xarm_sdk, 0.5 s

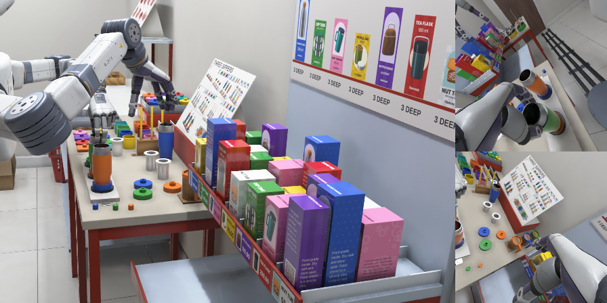R 474 -250 1165, 0 0 -100, 82 57 0, 96, tips 15 -12 123, 21 106 124, 4 106 125, -13 107 122, -28 104 102. L 373 91 999, -1 1 -100, -17 99 1, 43, tips 16 -18 124, 24 -75 125, 6 -76 125, -10 -42 56, -22 -42 51. Base. Camera 228 -1577 1471, 32 90 -29, 95 -32 5
right.set_servo_cartesian([473.5, -249.7, 1164.7, 179.8, 0.1, 125.1])
right.set_gripper_position(850)
right.move_thumb(15.0, -12.1, 123.1)
right.move_index(21.1, 105.7, 124.2)
right.move_middle(4.0, 106.4, 125.3)
right.move_ring(-12.5, 106.7, 121.6)
right.move_little(-28.2, 104.4, 102.2)
left.set_servo_cartesian([373.2, 91.5, 998.7, 179.6, -0.3, -170.1])
left.set_gripper_position(381)
left.move_thumb(15.5, -17.7, 124.3)
left.move_index(23.8, -75.4, 125.1)
left.move_middle(6.3, -76.0, 125.0)
left.move_ring(-9.8, -42.3, 56.1)
left.move_little(-22.1, -42.3, 50.8)
base.move(0.0, 0.0, 0.0)

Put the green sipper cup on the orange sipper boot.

right.set_servo_cartesian([473.4, -249.7, 1164.8, 179.8, 0.1, 125.1])
right.move_thumb(14.9, -12.0, 123.1)
right.move_index(21.1, 105.6, 124.3)
right.move_middle(3.9, 106.3, 125.3)
right.move_ring(-12.6, 106.7, 121.6)
right.move_little(-28.2, 104.3, 102.2)
left.set_servo_cartesian([373.3, 91.7, 999.1, 179.6, -0.4, -170.1])
left.set_gripper_position(517)
left.move_thumb(15.9, -8.1, 124.4)
left.move_index(24.1, -84.4, 125.2)
left.move_middle(6.3, -85.0, 125.1)
left.move_ring(-9.8, -41.3, 58.1)
left.move_little(-21.6, -41.5, 51.4)
